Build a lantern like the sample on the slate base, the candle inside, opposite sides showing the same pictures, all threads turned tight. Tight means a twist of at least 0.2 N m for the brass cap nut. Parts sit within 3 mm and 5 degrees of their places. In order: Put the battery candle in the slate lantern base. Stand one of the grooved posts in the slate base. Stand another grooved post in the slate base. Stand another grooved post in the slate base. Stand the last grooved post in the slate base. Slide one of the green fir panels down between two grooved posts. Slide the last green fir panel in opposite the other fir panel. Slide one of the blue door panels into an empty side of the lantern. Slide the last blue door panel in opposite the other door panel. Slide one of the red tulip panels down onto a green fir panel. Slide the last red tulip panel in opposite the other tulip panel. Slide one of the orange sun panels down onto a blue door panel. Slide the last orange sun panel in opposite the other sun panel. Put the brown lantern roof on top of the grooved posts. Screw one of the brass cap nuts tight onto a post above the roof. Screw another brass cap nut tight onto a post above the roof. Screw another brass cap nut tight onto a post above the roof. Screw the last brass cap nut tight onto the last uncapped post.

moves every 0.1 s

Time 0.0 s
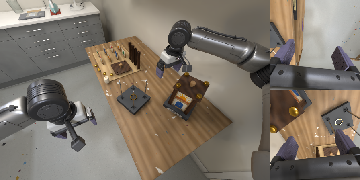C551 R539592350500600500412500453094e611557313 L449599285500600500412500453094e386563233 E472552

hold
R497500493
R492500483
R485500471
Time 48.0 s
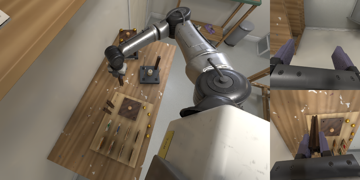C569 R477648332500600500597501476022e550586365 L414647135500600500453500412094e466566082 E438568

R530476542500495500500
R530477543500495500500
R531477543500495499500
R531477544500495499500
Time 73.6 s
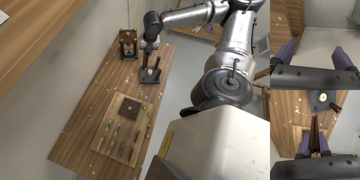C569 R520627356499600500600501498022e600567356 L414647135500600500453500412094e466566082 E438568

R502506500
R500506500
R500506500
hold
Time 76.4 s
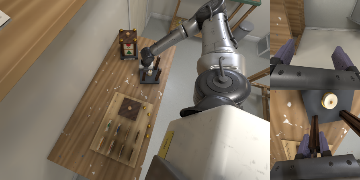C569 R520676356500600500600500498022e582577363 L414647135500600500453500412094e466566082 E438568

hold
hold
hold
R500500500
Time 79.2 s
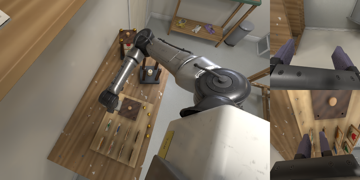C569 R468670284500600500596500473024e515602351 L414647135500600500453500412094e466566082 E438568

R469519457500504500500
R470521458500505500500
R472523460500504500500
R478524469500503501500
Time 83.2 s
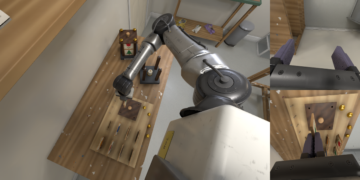C569 R487662302500600500597500477004e537592362 L414647135500600500453500412094e466566082 E438568

R535479541500496500500
R535480541500496499500
R536481541500497500500
R536482541500497500500
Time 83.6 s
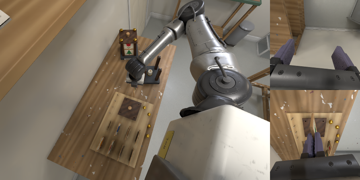C569 R504652321499600500599500483004e563581366 L414647135500600500453500412094e466566082 E438568

R536482542501496500500
R536482542501496499500
R536483541500497500500
R536484542500497500500
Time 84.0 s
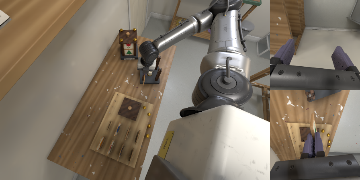C569 R517646336500600500599500488004e590571361 L414647135500600500453500412094e466566082 E438568

R536486542500496500500
R537487543500496500500e546488475
R537488543500496500500e540492475
R537490543500497499500e532493477
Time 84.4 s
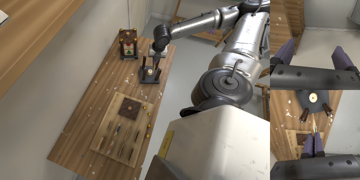C569 R532640354500600499600500493004e609566350 L414647135500600500453500412094e466566082 E438568

R536494543501497499500e526494480
R535501540501497500500
R526508530500497500500
R516513518500497500500
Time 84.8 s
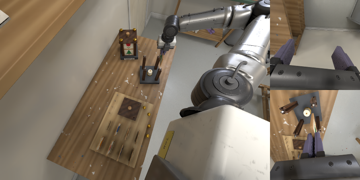C569 R547640370500600499600500497004e617563343 L414647135500600500453500412094e466566082 E438568

R506510508
hold
R500500501
hold
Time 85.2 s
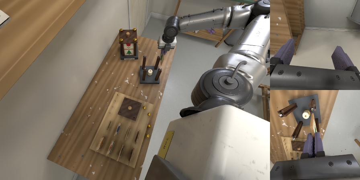C569 R548642372500600500600500499004e617563343 L414647135500600500453500412094e466566082 E438568

R500502500
R499507498503500500500
R499513498506501500500
R500515498505501500500
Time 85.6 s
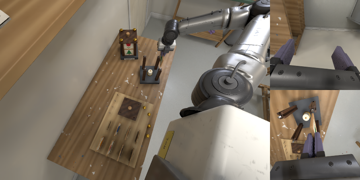C569 R548646371500600505600500498004e617563344 L414647135500600500453500412094e466566082 E438568

R500513498503500500500
R500510499
R500507499
R500504499
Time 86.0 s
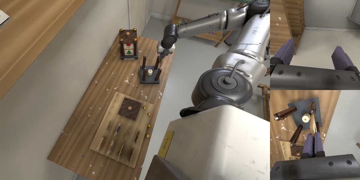C569 R548650371500600507600500498004e615563345 L414647135500600500453500412094e466566082 E438568

R500502498
R500502499498500500500
R500503502495500500500
R500503504495500500500
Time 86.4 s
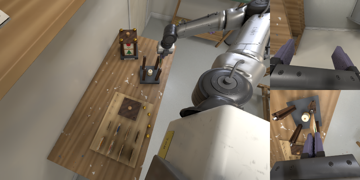C569 R548651371500600502600500498004e615564346 L414647135500600500453500412094e466566082 E438568

R500502503496500500500
R500501502
R500500501
hold
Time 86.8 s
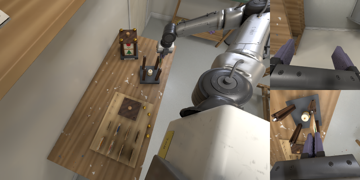C569 R548651371500600500600500498004e614564347 L414647135500600500453500412094e466566082 E438568

hold
R500515500
R500532500
R500544500
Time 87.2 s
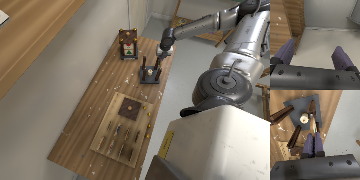C569 R548660371500600500600500498004e611565349 L414647135500600500453500412094e466566082 E438568

R500547500
R500549500
R500548499
R500544499
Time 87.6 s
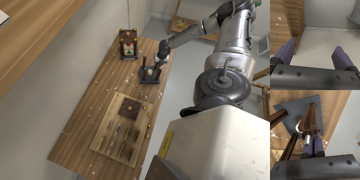C569 R548680371500600500600500498004e600570356 L414647135500600500453500412094e466566082 E438568

R500537500
R500526500
R500516500
R500507500
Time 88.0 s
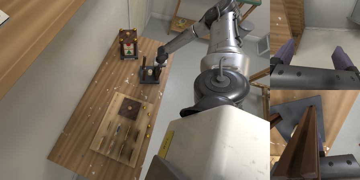C569 R548690371500600500600500498004e592575360 L414647135500600500453500412094e466566082 E438568

hold
hold
R501500500500500500514
hold
